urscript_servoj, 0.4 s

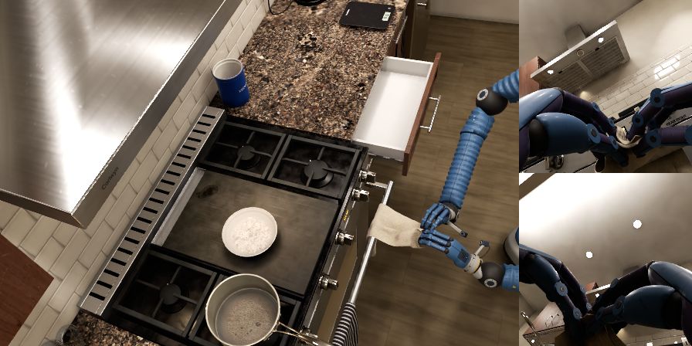R joints 36 28 -66 71 -125 -73 166, 801 -102 762, 87 43 24, -21 -11 97, 0, tips 14 35 143, 22 49 142, 5 51 143, -11 42 138. L joints 37 19 -53 74 18 30 34, 833 -80 770, 52 -82 -24, -31 9 -95, 9, tips 16 -30 144, 23 -54 142, 6 -54 141, -11 -54 138. Torso joints 367. Camera 1418 565 2310, -9 -61 -79, -92 36 -17
servoj([0.6226, 0.4873, -1.1484, 1.2371, -2.1850, -1.2790, 2.9031]) # right
rq_move(255) # right
set_thumb([0.014, 0.035, 0.143]) # right
set_index([0.022, 0.049, 0.142]) # right
set_middle([0.005, 0.051, 0.143]) # right
set_ring([-0.011, 0.042, 0.138]) # right
servoj([0.6388, 0.3393, -0.9250, 1.2859, 0.3183, 0.5212, 0.6011]) # left
rq_move(236) # left
set_thumb([0.016, -0.030, 0.144]) # left
set_index([0.023, -0.054, 0.142]) # left
set_middle([0.006, -0.054, 0.141]) # left
set_ring([-0.011, -0.054, 0.138]) # left
set_torso([0.367])

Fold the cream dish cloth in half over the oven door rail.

servoj([0.6025, 0.5550, -1.1410, 1.3547, -2.1269, -1.1491, 2.8460]) # right
set_thumb([0.017, 0.065, 0.138]) # right
set_index([0.019, 0.034, 0.135]) # right
set_middle([0.005, 0.040, 0.138]) # right
servoj([0.6598, 0.3319, -0.9325, 1.2523, 0.3167, 0.5353, 0.6155]) # left
rq_move(238) # left
set_thumb([0.015, -0.034, 0.144]) # left
set_index([0.023, -0.054, 0.141]) # left
set_middle([0.006, -0.054, 0.142]) # left
set_ring([-0.011, -0.052, 0.138]) # left
